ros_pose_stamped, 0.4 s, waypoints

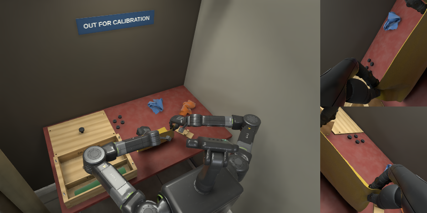R 479 -210 986, 14 4 -99, 94 30 14, 0, tips 14 41 125, 24 49 125, 6 52 126, -10 43 56, -22 41 51. L 481 8 1001, 22 19 -96, -93 34 -14, 0, tips 14 -38 125, 24 -47 125, 8 -50 126, -10 -43 56, -22 -41 51. Base. Camera -194 369 2026, 60 -40 -69, -49 -87 9
right_pose: {position: {x: 0.4791, y: -0.2096, z: 0.9862}, orientation: {x: 0.588, y: 0.806, z: 0.057, w: 0.043}}
right_gripper: {position: 0.0000}
right_thumb: {thumb_x: 0.0138, thumb_y: 0.0411, thumb_z: 0.1252}
right_index: {index_x: 0.0242, index_y: 0.0491, index_z: 0.1253}
right_middle: {middle_x: 0.0064, middle_y: 0.0520, middle_z: 0.1258}
right_ring: {ring_x: -0.0100, ring_y: 0.0429, ring_z: 0.0559}
right_little: {little_x: -0.0218, little_y: 0.0414, little_z: 0.0511}
left_pose: {position: {x: 0.4809, y: 0.0077, z: 1.0009}, orientation: {x: -0.573, y: 0.806, z: 0.015, w: 0.147}}
left_gripper: {position: 0.0000}
left_thumb: {thumb_x: 0.0136, thumb_y: -0.0381, thumb_z: 0.1255}
left_index: {index_x: 0.0243, index_y: -0.0472, index_z: 0.1247}
left_middle: {middle_x: 0.0077, middle_y: -0.0504, middle_z: 0.1263}
left_ring: {ring_x: -0.0100, ring_y: -0.0433, ring_z: 0.0558}
left_little: {little_x: -0.0218, little_y: -0.0415, little_z: 0.0511}
base: {forward: 0.0000, left: 0.0000, turn_left: 0.000}

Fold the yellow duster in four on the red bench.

right_pose: {position: {x: 0.4548, y: -0.2101, z: 0.9625}, orientation: {x: 0.586, y: 0.807, z: 0.059, w: 0.041}}
right_thumb: {thumb_x: 0.0169, thumb_y: 0.0591, thumb_z: 0.1188}
right_index: {index_x: 0.0209, index_y: 0.0395, index_z: 0.1221}
right_middle: {middle_x: 0.0056, middle_y: 0.0441, middle_z: 0.1218}
right_ring: {ring_x: -0.0099, ring_y: 0.0425, ring_z: 0.0558}
right_little: {little_x: -0.0212, little_y: 0.0405, little_z: 0.0517}
left_pose: {position: {x: 0.4567, y: 0.0082, z: 0.9765}, orientation: {x: -0.572, y: 0.806, z: 0.015, w: 0.147}}
left_gripper: {position: 0.0004}
left_thumb: {thumb_x: 0.0163, thumb_y: -0.0581, thumb_z: 0.1183}
left_index: {index_x: 0.0209, index_y: -0.0400, index_z: 0.1215}
left_middle: {middle_x: 0.0059, middle_y: -0.0420, middle_z: 0.1209}
left_ring: {ring_x: -0.0105, ring_y: -0.0419, ring_z: 0.0563}
left_little: {little_x: -0.0214, little_y: -0.0415, little_z: 0.0512}
base: {forward: -0.0001, left: -0.0001, turn_left: -0.001}
